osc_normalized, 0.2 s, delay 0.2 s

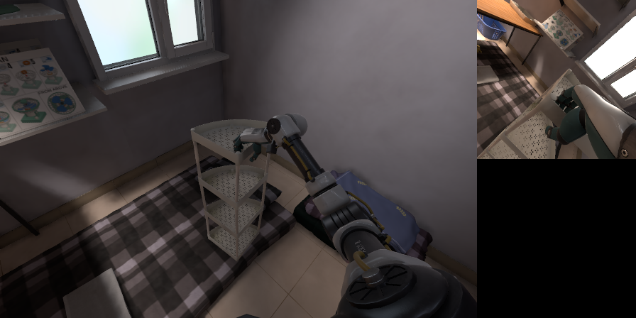R 569 -411 953, 22 8 -97, 84 49 23, 41, tips 15 19 125, 21 75 125, 4 74 125, -12 75 121, -28 76 109. Base. Head -33 41. Camera 74 -52 1480, 62 -41 -67, -55 -84 1

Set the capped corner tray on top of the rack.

[-0.005, -0.003, 0.172, 0.000, 0.000, 0.000, 0.15, 0.000, 0.000, 0.000, 0.000, 0.000, 0.000, 0.000, 0.000, 0.000, 0.000, 0.000, 0.000, 0.000, 0.000, 0.000, 0.000, 0.000, 0.000, 0.000, 0.000]
